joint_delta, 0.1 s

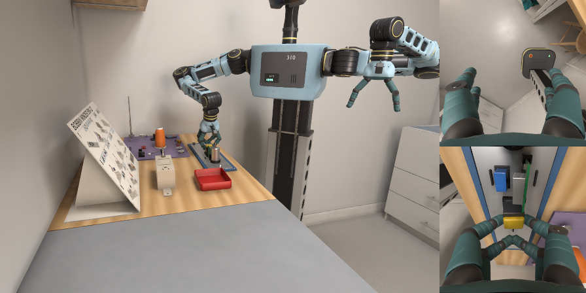R joints 48 67 -80 130 -114 96 -75, 272 -270 55, -23 -22 -95, 75 -66 -4, 23, tips 19 -18 130, 19 21 131, -19 5 125, -19 -5 125. L joints 97 103 -75 137 -75 106 -54, 286 360 292, 0 0 -100, 0 -100 0, 112, tips 19 66 131, 19 -66 131, -19 -66 131, -19 66 131. Torso joints 752. Base. Camera 1278 377 406, -83 -48 -29, -51 86 2

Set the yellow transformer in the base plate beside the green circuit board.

R494529510501522459469486t500530484i500453466m500472479r500528479 B500500500
